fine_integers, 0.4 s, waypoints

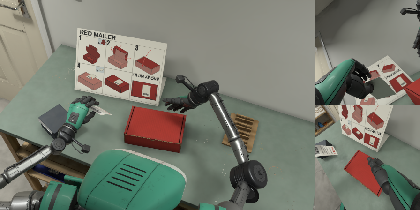R 526 -9 193, -60 41 -69, 80 31 -51, 28, tips 55 104 74, 27 143 97, 4 150 107, -18 145 97, -40 123 85. L 503 286 209, 81 -22 -54, -54 7 -84, 18, tips 15 -28 124, 21 -61 126, 4 -61 125, -12 -62 122, -28 -64 109. Base. Camera -272 -111 1280, 62 12 -78, 22 -98 3
52647,-918,19259,-14932,-17959,920,2767,5530,10385,7441,2672,14322,9666,414,14984,10654,-1765,14494,9737,-3984,12285,8537,50334,28646,20859,-15001,18139,-10574,1806,1498,-2831,12421,2102,-6138,12575,414,-6135,12479,-1247,-6171,12168,-2761,-6405,10891,0,0,0

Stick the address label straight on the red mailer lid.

52683,-926,19254,-14926,-17950,916,2876,5596,10375,7441,2671,14325,9660,438,15263,10295,-1768,14484,9702,-3955,12200,8629,51794,18644,19570,-15805,16612,-10403,1548,1498,-3051,12421,2099,-6194,12570,415,-6141,12476,-1247,-6185,12171,-2755,-6413,10889,28,-26,4
